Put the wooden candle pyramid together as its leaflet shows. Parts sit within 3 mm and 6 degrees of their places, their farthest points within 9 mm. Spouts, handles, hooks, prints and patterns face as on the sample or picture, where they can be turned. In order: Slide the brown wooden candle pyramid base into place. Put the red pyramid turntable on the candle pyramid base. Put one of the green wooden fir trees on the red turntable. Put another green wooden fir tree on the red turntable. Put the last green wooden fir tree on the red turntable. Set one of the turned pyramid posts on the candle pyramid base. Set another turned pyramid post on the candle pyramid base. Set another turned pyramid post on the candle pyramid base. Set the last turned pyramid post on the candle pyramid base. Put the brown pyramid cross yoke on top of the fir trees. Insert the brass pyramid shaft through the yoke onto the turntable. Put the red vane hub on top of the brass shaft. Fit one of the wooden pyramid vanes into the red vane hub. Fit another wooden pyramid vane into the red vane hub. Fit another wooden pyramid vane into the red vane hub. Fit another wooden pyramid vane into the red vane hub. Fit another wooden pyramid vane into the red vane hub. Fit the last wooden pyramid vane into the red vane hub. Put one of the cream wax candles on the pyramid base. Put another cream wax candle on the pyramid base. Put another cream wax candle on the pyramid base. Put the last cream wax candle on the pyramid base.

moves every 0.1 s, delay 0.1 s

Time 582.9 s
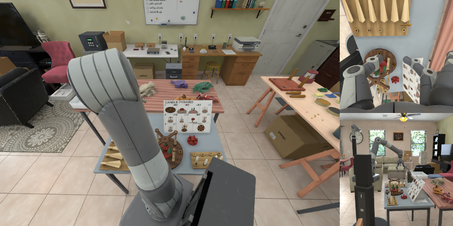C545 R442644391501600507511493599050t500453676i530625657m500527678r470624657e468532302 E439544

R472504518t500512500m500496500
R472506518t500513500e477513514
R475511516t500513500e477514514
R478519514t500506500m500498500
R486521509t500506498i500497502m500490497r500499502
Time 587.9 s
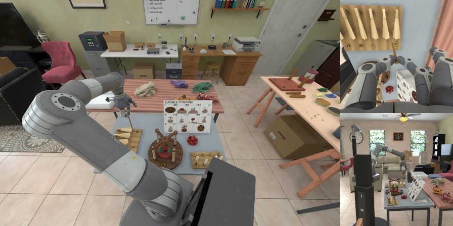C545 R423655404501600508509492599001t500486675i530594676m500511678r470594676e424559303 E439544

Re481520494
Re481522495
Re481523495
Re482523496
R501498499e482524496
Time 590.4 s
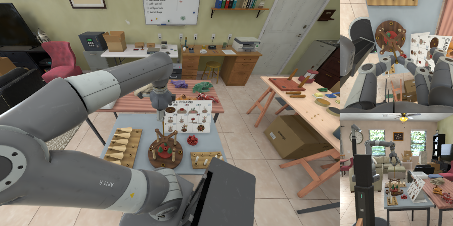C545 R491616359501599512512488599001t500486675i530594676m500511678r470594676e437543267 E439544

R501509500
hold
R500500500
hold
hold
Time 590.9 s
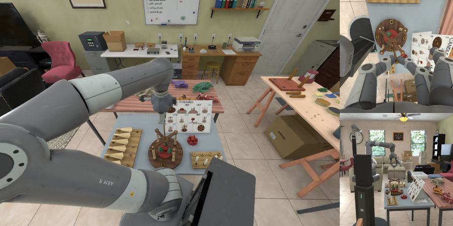C545 R491619359501599512512488599001t500486675i530594676m500511678r470594676e436543268 E439544

hold
hold
R500501502
R500503503499500500500
R500506503
R500509501
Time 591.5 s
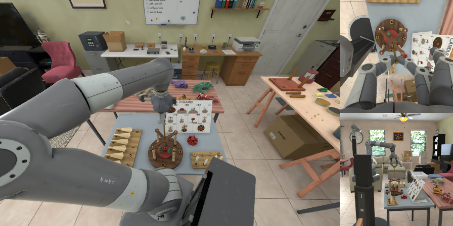C545 R491620360501599511512489599001t500486675i530594676m500511678r470594676e437543269 E439544

R500516500
R500525499
R500535500
R500541500
R500540499
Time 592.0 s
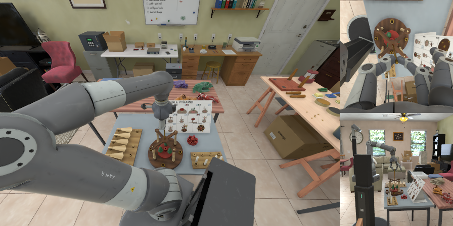C545 R491636360501599510512490599001t500487675i530594676m500511678r470594676e436543274 E439544

R500536499
R500527499
R500517499
R500510500
R500508500
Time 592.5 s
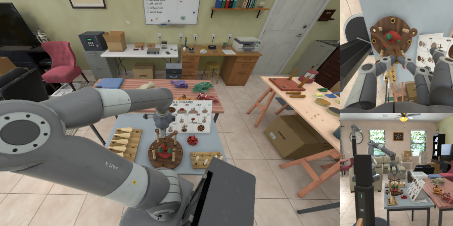C545 R491649360501599510512489599001t500487675i530594676m500511678r470594676e437543278 E439544

R500507500
R501506500
R500504499
hold
R499502500
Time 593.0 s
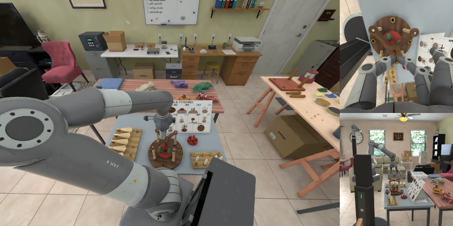C545 R491652360501599511512489599001t500487675i530594676m500511678r470594676e437542279 E439544

hold
Rt500518492m500470484
R500501500t500506498m500489496
R500500500t500499500m500501500
Rt500498500m500502500
Rt500497500m500502500
Rt500497500m500502500
Rt500497500i500502499m500503500r500502499
Rt500499500
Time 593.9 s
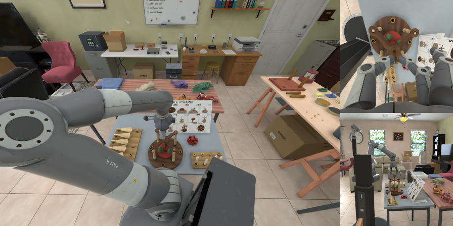C545 R491652360501599511512489599009t500482676i530595676m500515678r470594676e437542279 E439544

Ri500513493r500513494
Ri500520489r500520489
R500499500t500499500i500520488r500517490
R500495500i500517488r500515489
R500491500i500511492r500512491
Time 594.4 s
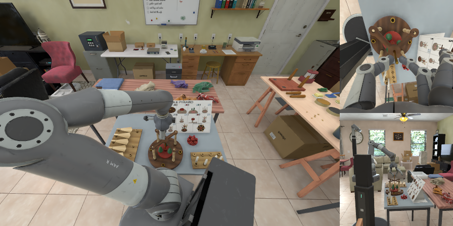C545 R491651359501599511512489599012t500482676i530617663m500517679r470615665e437543279 E439544

R500488500i500507494
R500486500i500504497r500505496
R500488500r500502498
R500491499
hold
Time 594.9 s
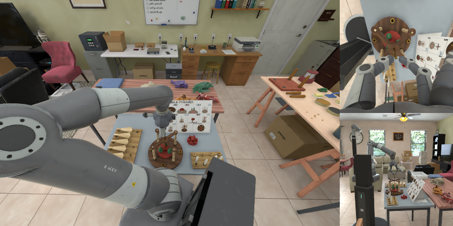C545 R491644359501599511512489599012t500481676i530625657m500517679r470624657e436543276 E439544

R500499500
hold
Rt500504500m500495499
Rm500494499
Rt500504500
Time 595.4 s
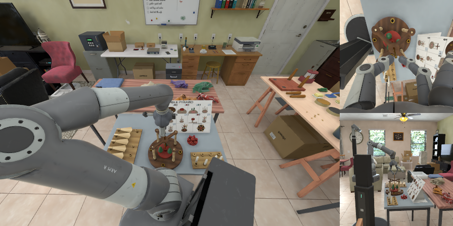C545 R491644359501599511512489599009t500482676i530625657m500515678r470624657e436543276 E439544

Rt500504500m500495500
Rt500504500m500496500
Rt500504500m500496500
Rt500504500m500497500
R500503500t500502499m500496498
R500507500t500510496i500497502m500484493r500495504
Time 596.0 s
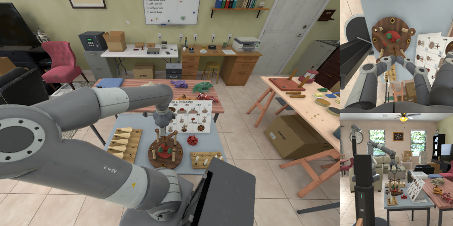C545 R491644359501599511512489599000t500488676i530625657m500509678r470624657e436543276 E439544

R501509500t500506498i500492507m500490496r500493506
R501509500t500503499m500496499r500492506
R500510499t500504498i500492506m500493497r500493505
R500512499i500498501m500494498r500494504
R500512499i500502499r500498502
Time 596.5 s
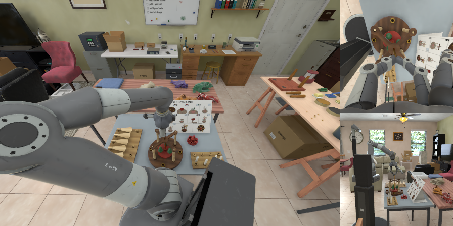C545 R491648360501599511512489599000t500489675i530615665m500506677r470615664e437543278 E439544

R500510500i500500499
R500507500i500499500r500502499
hold
hold
R500503499i500502499m500495499r500501499
R500499499t500503499i500501500m500496499
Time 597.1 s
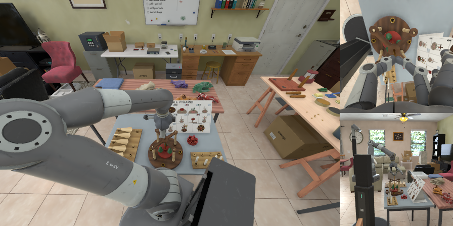C545 R491650360501599511512489599000t500489675i530615664m500506676r470615664e437542279 E439544

R500494500t500501500m500498500
R502489501500501500500t500498500i500499500m500502500
R510490505500503500500t500489500i500504497m500512500r500504497
R519496509500505500500t500488500i500506495m500514500r500506495
R526507513499509500500i500507495r500507495e516491528
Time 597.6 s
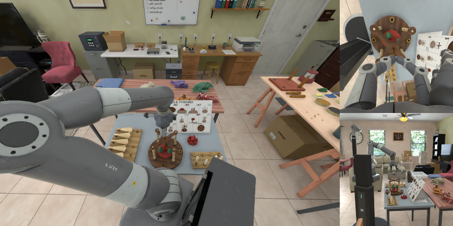C545 R494646361502599511515489598006t500483675i530618662m500512677r470618662e439541281 E439544

R531515515499512500500i500505496m500507501r500505496e521490536
R531519516500513500500r500503498
R529520515500512500500
R528521514500512499500i500502498m500501500r500503497
R528521513501513499500r500502498e515503536
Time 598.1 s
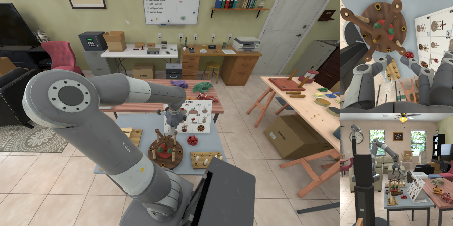C545 R508654368503600508534491593023t500476676i530623659m500522678r470623659e447539298 E439544

R527522513501513500500e514506536
R528522514501512500500r500502498
R529525515500513499500r500503497
R531527515500514500500
R533530516500515500500
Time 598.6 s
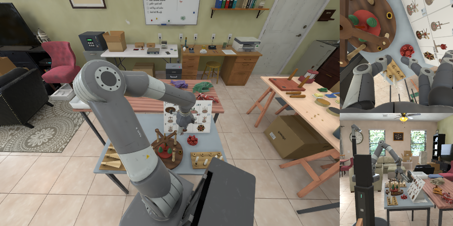C545 R524666376505600507556492582023t500476676i530623659m500522678r470623659e454544321 E439544

R534532516501516500500
R531534515501517500500
R529535514501516500500e512536541
R522534511501512500500e510533534
R515531507500508499500e509526524
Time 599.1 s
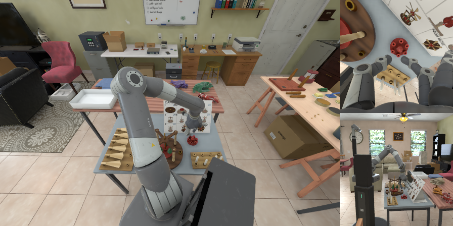C545 R543686384506600504580493560024t500476676i530623659m500522678r470623659e464565350 E439544

R507524503501504499500e506517515
R502517501e503510508
R500508500e501504503
Re500501500
hold
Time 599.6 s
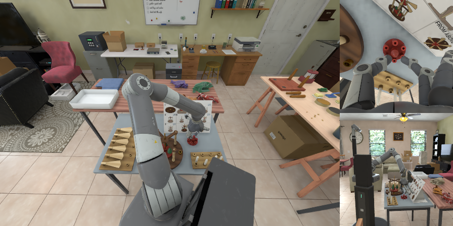C545 R546696386506600504583492555024t500476676i530623659m500522678r470622659e466570354 E439544

R500500500
hold
hold
hold
R500508500
R500515500499501500500
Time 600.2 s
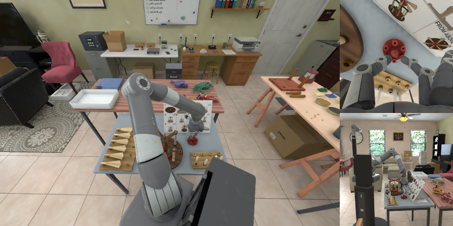C545 R546697386506600505583492556024t500476676i530623659m500522678r470622659e466571355 E439544

R500517500
R499515500500500500500
R500508499
hold
hold
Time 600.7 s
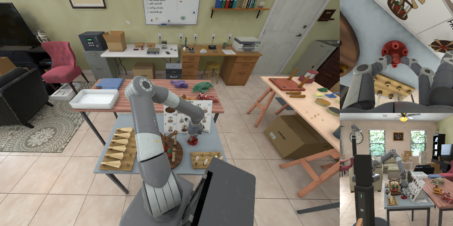C545 R546703386507600504583492555024t500476676i530623659m500522678r470622659e467574357 E439544

Rt500504500i500502498m500496500r500502498
Rm500495500
Rt500504500
Rt500504500m500495500
Rt500504500m500495500
Rt500499500m500499500
Rt500508497i500501499m500487495r500501499
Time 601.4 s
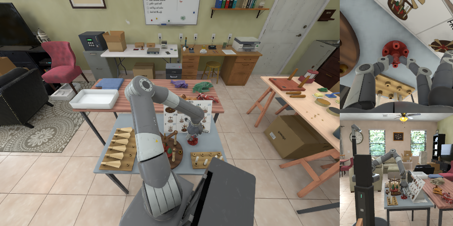C545 R546703386507600504583492555014t500480676i530622660m500517679r470621660e467574357 E439544

Rt500517492i500498502m500473486r500498502
Rt500525488i500494505m500464479r500494505
R500495500i500492506m500466481r500492506
R500491500i500491507m500466481r500492506
Ri500493505r500493505
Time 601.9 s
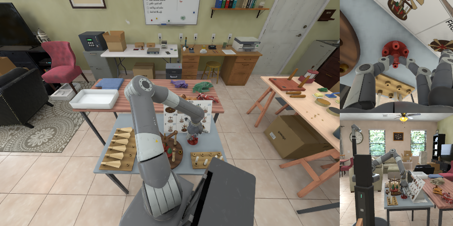C545 R546701386506600504583492555009t500482674i530614666m500514677r470613667e467573356 E439544

R500498499i500493505r500493505
Ri500496502r500494504
Ri500497502r500496502
R500498500i500498501r500499500
R500491500i500496502r500498501
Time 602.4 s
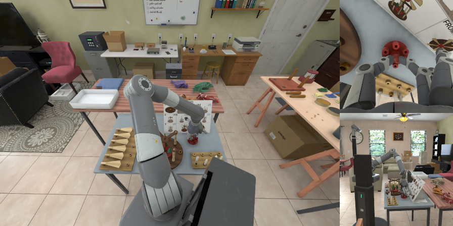C545 R546701386507600504583492555009t500482674i530607671m500514677r470605671e467573356 E439544

R500481500i500497502r500495503
R497468499500502500500i500496502
R494458498500503500500
R491453496500504500500e483478476
R488452494500504500500i500497501e481479474
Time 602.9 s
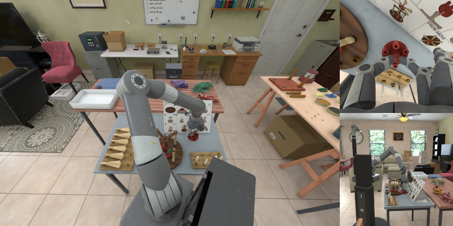C545 R544685385507600504585492552009t500482674i530602674m500514677r470601674e463565349 E439544

R483453492499504500500
R479455490499504500500i500497501
R475459488499504500500i500496502
R471463486499503500500e474487463
R467466484499503500500e471491462
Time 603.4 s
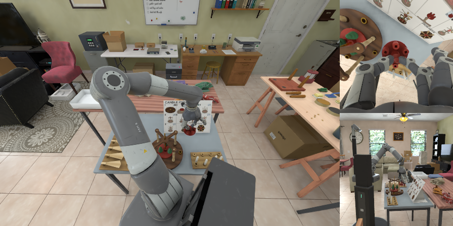C545 R531658379508600504589491545009t500482674i530597676m500514677r470601674e448552327 E439544

R463468483499504500500e471494460
R462470482499504500500e472498460
R463473482499504501500e473501461
R467477484499503501500
R472481487
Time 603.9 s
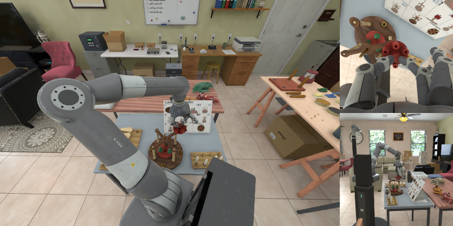C545 R512642370508600504592491539009t500482674i530596676m500514677r470601674e433551305 E439544

R479488491499501500500
R486495493
R493499496
R498500499
hold
